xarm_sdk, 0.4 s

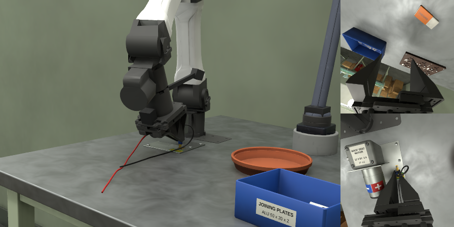R 209 -230 833, -36 1 -93, -1 100 1, 9. L 349 329 918, 36 -24 -90, 9 97 -23, 75. Camera 1210 485 1118, -79 -59 -19, -60 80 2
right.set_servo_cartesian([209.2, -230.2, 832.6, 179.3, -21.3, -179.0])
right.set_gripper_position(97)
left.set_servo_cartesian([349.1, 329.3, 918.4, -165.9, 22.0, -180.0])
left.set_gripper_position(850)

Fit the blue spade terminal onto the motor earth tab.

right.set_servo_cartesian([209.2, -230.2, 830.9, 179.3, -21.4, -179.0])
right.set_gripper_position(47)
